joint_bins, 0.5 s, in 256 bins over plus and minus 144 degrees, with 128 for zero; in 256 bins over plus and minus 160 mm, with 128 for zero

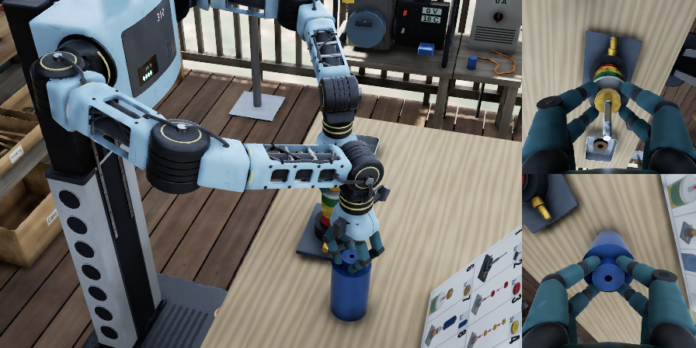R joints 84 24 -100 60 91 -76 62, 584 -172 143, 0 0 -100, 90 -44 0, 18, tips 19 -18 130, 19 16 131, -19 16 130, -19 -17 131. L joints 83 14 -97 77 85 -80 73, 501 21 157, 0 0 -100, -99 -17 0, 27, tips 18 21 131, 19 -21 131, -19 -21 131, -19 21 131. Torso joints 763. Base. Camera 739 -1009 1017, -29 73 -62, 94 34 -4

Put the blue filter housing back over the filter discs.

128 128 128 128 128 128 128 9 128 128 128 128 128 128 128 128 128 128 128 128 127 128 129 128 127 127 183 61 128 128 128 128 128 128 128 128 128 128 128 128 129 128 128 128
